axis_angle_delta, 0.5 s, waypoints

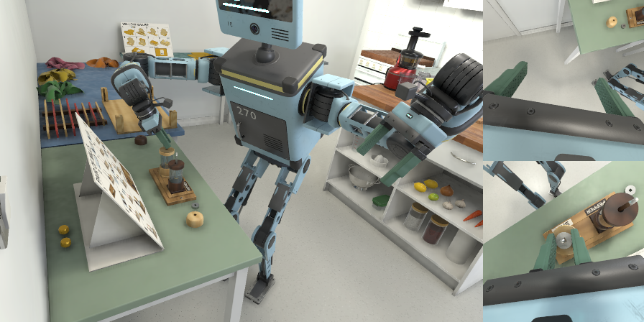R 430 -163 151, -38 33 -87, 67 74 -1, 25. L 497 527 389, 33 -39 -86, -76 -65 0, 110. Base. Camera 1127 622 678, -73 -48 -49, -60 80 11

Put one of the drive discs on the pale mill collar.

right position: -0.1 0.1 -1.4; rotation: 0.34 -0.93 0.12 0.1; gripper: 3.8
left position: 0.0 0.0 0.0
